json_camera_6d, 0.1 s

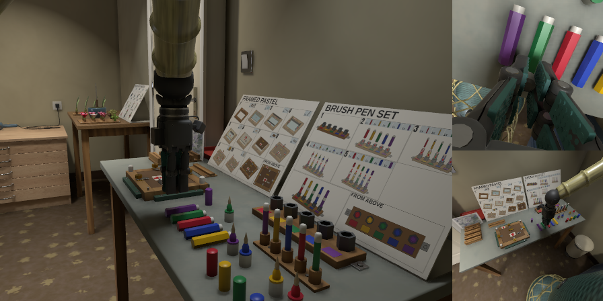R -114 76 773, -1 98 19, 48 17 -86, 11. Camera 1124, 2 -98 -21
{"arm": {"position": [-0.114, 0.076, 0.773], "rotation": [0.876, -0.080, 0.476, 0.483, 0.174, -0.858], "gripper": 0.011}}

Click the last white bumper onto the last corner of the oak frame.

{"arm": {"position": [-0.147, 0.064, 0.829], "rotation": [0.875, -0.081, 0.476, 0.483, 0.188, -0.855], "gripper": 0.000}}
